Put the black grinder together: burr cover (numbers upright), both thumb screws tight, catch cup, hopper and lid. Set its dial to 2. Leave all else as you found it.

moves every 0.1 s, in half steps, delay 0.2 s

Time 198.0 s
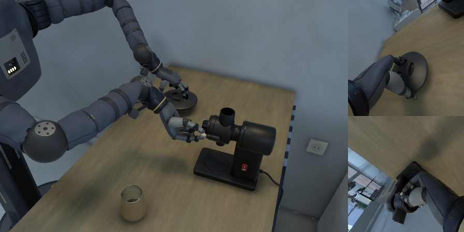C538 R520636405593500464502600506000t513535624i517557624m507543570r490540563l479539556e429606365 L500665497508600499401508507088t514508624i524405625m506403626r490458556l478458551e435581561

R498504500580498470500m500500497r500500497l500500498
R498504500551500481500
Rm500500497r500501498l500501498
R498504500
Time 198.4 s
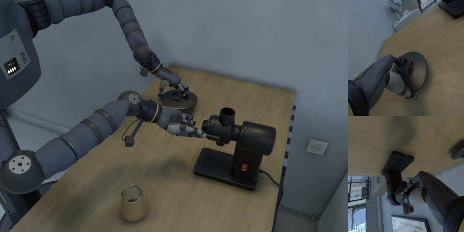C538 R520635404593501464523576561000t513536624i516557625m507543567r490540559l479539553e418617352 L500665497508600499401508507088t514508624i524405625m506403626r490458556l478458551e436581561

hold
Rt504508498i501493498m500501499r500501499
R498504500502498500500t501503499i500498499m500501500r499500500
R498502502498500500500t500499500i500501500m500500501r500499500
R500502502466500512500t500498500i500502500
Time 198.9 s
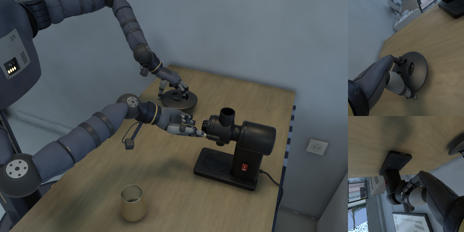C538 R520635404593500464524574563000t513536624i516557625m507544564r490541557l479540552e416619352 L500665497508600499401508507088t514508624i524405625m506403626r490458556l478458551e436581561

R500502502432500526500t501498500i500503500
R500500502415500534500
R500500502411500534500i499501500
R500498502413500534500
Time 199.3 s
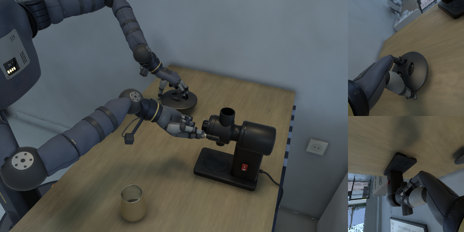C538 R520636404593500464517589543004t513532624i516559625m507544565r490540558l479540552e421614355 L500665496508600499401508507088t514508624i524405625m506403626r490458556l478458551e436581561

R500498500413502536500
R500498498413502536500
R500498500411500534500t500499500m500500502r500500502l500499502
R498500500411500534500i500501500r500500503
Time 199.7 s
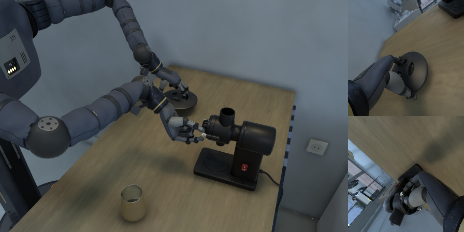C538 R520636405594500465492597479005t514532624i516560625m507544565r490540557l479540552e432604369 L500665497508600499401508507088t514508624i524405625m506403626r490458556l478458551e436581561

R498498500418502531500t501499500i500502500m500498504r500500503l500499505
R500498500451502519500m500498504
R500498500483500507500i500501501r500501504l501499503
R500500500m499500502l501500502
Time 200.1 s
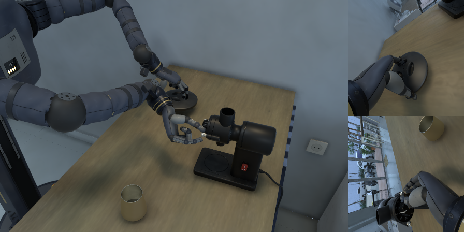C538 R520636404594500465472560425006t515531624i516561625m507543567r491540560l478539554e436600385 L500665497508600499401508507088t514508624i524405625m506403626r490458556l478458551e436581561

Rr500500502
Rt499504500i500496500m499502504r499500503l500500502
R500498500498502500500i500494500l500500502
R500498498496500501500t499504500i500494500r500500502
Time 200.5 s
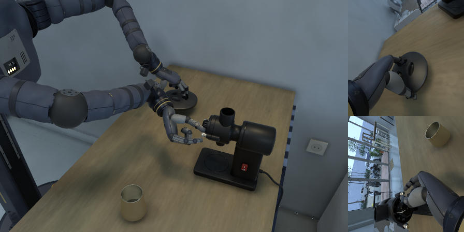C538 R520636404594500465470554421006t516531624i516562626m506542571r491541564l479539558e436600387 L500665496508600499401508507088t514508624i524405625m506403626r490458556l478458551e436581561

R500498498498500500500t500504500i501494500
R500498498508500497500t501503499i501496498
R500500498540500485500t501507498i501492497m500500498r500500498l500501498
R500500498570500473500t502511496i502488495m501500497r500500497l501500497
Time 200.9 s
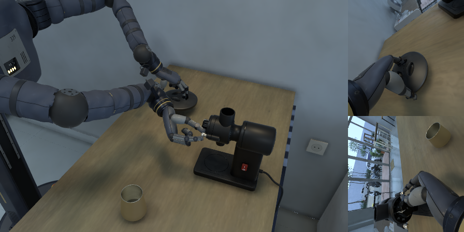C538 R520636404594500465470552420001t515534625i516558626m506544574r490540566l479539560e436600387 L500665497508600499401508507088t514508624i524405625m506403626r490458556l478458551e436581561

R500500500584500469500l501500497
R498500498585500467500t502512496i502488496m500500497r500500497l501500497
R498500500587500466500m500500497r500500497
R500502500587500466500m500500497r500500497l500500498
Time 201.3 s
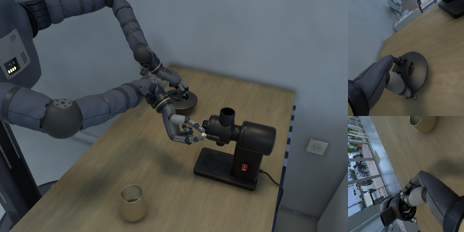C538 R520636404593500464481585451000t514535624i516556625m507544572r490540564l479539557e434601377 L500665497508600499401508507088t514508624i524405625m506403626r490458556l478458551e435581561

R498502500587500466500t504511497i502489496m500500497r500500497l500500498
R498502500585498467500
R500502500585498467500t505512496m500500497r500501497l500501498
R498502500580498468500
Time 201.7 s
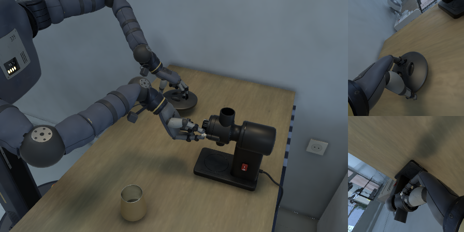C538 R520636404593500464505599514000t513535624i516556626m506544568r491540560l479539554e427609361 L500665497508600499401508507088t514508624i524405625m506403626r490458556l478458551e435581561

R498502498551500479500i501490496m500500497l500501498
Rr499501499
hold
Rm500501498r499501499l500501499
